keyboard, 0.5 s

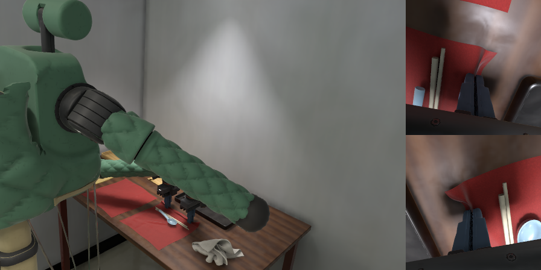R 28 943 1372, -1 100 0, -66 0 -75, 2. L -88 943 1481, 0 100 0, 67 0 75, 2. Base. Camera 957, 3 35 94, 100 -9 0

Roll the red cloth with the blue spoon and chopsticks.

R> a3 r18 s3 i3 l3 L> a4 r19 s5 i3 l2
